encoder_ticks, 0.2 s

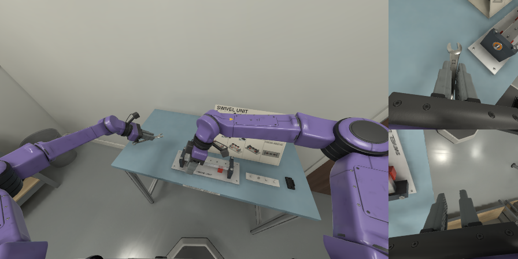R joints 107 29 76 108 101 77 142, 387 21 1081, -24 33 -91, -96 2 26, 24. L joints 95 59 67 84 125 51 -79, 614 248 1010, 31 -64 -70, -90 -44 0, 13. Torso joints 835. Base. Camera 132 1 1553, 71 1 -71, 1 -100 0
3263,2381,2915,3276,3194,2930,3661,24,3131,2720,2816,2999,3465,2623,1153,13,835,0,0,2048

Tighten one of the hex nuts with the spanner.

3263,2382,2915,3277,3194,2929,3661,24,3151,2751,2801,3070,3434,2584,1188,0,835,0,0,2048
